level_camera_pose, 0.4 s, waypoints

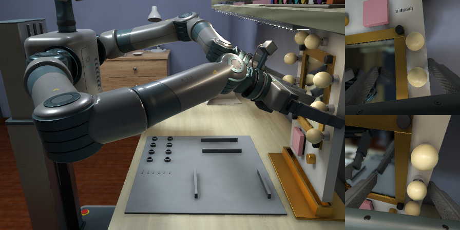R 349 246 643, 91 39 11, 8 9 -99, 115. L 369 247 834, 87 39 -29, 28 8 96, 115. Base. Camera 512, -1 36 93, 100 3 0
R587561411591539511508509401115 L592562459587539471528508596115 B500500500

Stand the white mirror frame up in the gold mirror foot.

R587562415591538516513510401112 L590562456587539468531508595112
